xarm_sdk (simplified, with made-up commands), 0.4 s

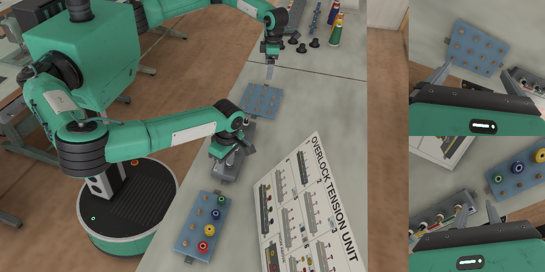R 618 -163 111, 1 0 -100, -30 -96 0, 39. L 627 346 169, 0 0 -100, 27 -96 0, 110. Base. Camera 799 -753 848, -28 66 -70, 93 37 -2
right.set_servo_cartesian([617.8, -163.4, 110.9, 179.9, -0.5, -17.2])
right.set_gripper_position(300)
left.set_servo_cartesian([626.9, 346.3, 168.6, 179.9, 0.3, 16.0])
left.set_gripper_position(847)
base.move(0.0, 0.0, 0.0)

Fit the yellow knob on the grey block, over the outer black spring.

right.set_servo_cartesian([626.7, -263.4, 95.8, 179.4, -0.1, -15.6])
left.set_servo_cartesian([627.0, 345.8, 168.8, 179.9, 0.3, 16.0])
